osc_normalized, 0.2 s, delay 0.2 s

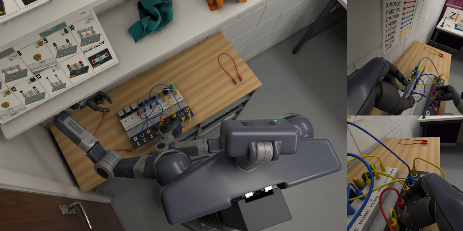R 390 141 53, 66 14 -74, 25 -97 3, 8, tips 17 31 124, 15 64 125, 6 44 70, -10 41 62, -22 39 57. L 453 389 309, -36 -62 -70, -86 50 0, 12, tips 15 -28 125, 15 -66 125, 7 -43 74, -10 -40 66, -22 -39 59. Base. Camera -40 253 1444, 31 -10 -95, -29 -96 1

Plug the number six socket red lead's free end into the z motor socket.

[-0.009, -0.001, 0.022, 0.000, 0.000, 0.000, 0.67, -0.008, -0.008, 0.002, 0.000, 0.000, 0.000, 0.001, -0.002, 0.007, 0.000, -0.001, 0.007, 0.000, 0.000, 0.000, -0.002, 0.000, 0.001, 0.000, 0.000, 0.000, 0.75, 0.000, 0.000, 0.000, 0.000, 0.000, 0.000, 0.000, 0.000, 0.000, 0.000, 0.000, 0.000, 0.000, 0.000, 0.000, 0.000, 0.000, 0.000]
